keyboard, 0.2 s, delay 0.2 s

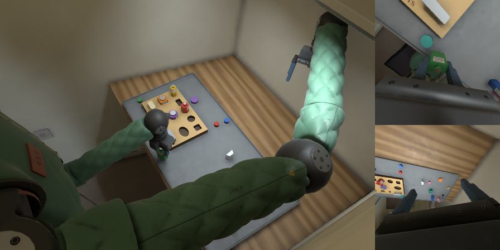R 412 718 677, -11 96 -24, 85 -3 -52, 110. L -115 996 566, 1 100 1, 85 0 -53, 41. Camera 1085, -1 82 57, 100 1 0

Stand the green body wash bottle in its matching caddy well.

L> d6 r18 w43 i2 e4 l2 x10
